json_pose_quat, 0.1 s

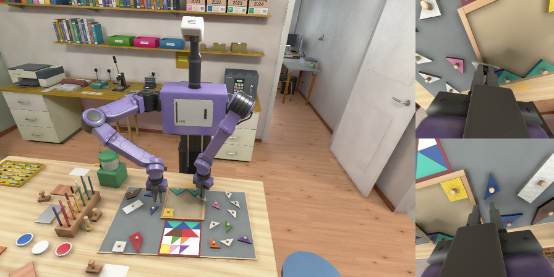R 354 -161 62, 0 0 -100, -7 -100 0, 23. L 319 63 69, 0 0 -100, -49 -87 0, 10. Base. Camera 1161 67 907, -86 1 -51, -1 100 4
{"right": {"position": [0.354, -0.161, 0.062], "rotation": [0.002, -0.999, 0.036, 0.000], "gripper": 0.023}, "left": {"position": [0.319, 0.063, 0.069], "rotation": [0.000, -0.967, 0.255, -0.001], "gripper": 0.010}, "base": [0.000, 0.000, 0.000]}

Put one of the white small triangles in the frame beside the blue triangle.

{"right": {"position": [0.379, -0.181, 0.053], "rotation": [0.002, -1.000, 0.006, 0.000]}, "left": {"position": [0.303, 0.050, 0.066], "rotation": [0.000, -0.944, 0.330, -0.001], "gripper": 0.008}}
